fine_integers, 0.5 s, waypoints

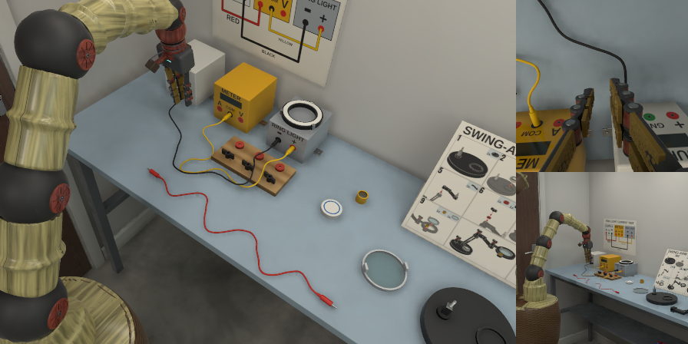R 698 181 85, 12 -2 -99, 10 100 -1, 22. Base. Camera -47 -455 843, 61 29 -74, 52 -85 9
69847,18137,8550,1435,30129,-171,2202,0,0,0

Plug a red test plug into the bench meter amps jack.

59457,1140,11357,6756,26460,-809,3141,22,1,-2
